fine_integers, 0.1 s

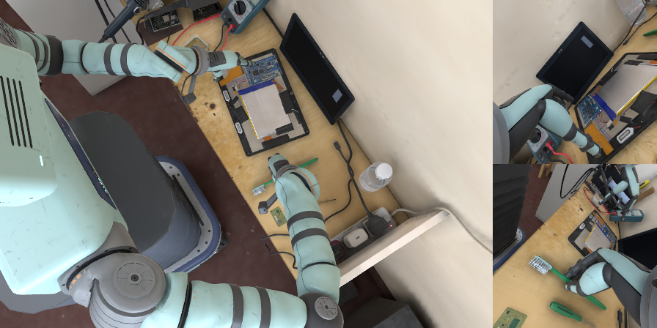R 404 -155 14, -1 -18 -98, 25 95 -17, 2, tips 11 32 104, 21 44 106, 5 48 105. L 446 113 65, 25 -5 -97, -94 21 -26, 59, tips 13 10 103, 13 -87 105, 5 -36 63. Base. Camera 226 -293 1242, 10 16 -98, 85 -53 0
40369,-15477,1403,3862,30913,-2784,165,1087,3168,10442,2088,4389,10559,507,4795,10460,44565,11252,6467,-18583,23048,-2964,5910,1282,1004,10342,1288,-8687,10458,475,-3647,6251,0,0,0

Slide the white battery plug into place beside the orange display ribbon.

40364,-15476,1405,3862,30915,-2784,0,987,3167,10442,1988,4389,10559,507,4895,10460,44520,11061,6317,-18786,23086,-2750,4483,1282,4,10142,1288,-7487,9758,473,-3646,6242,-8,10,2
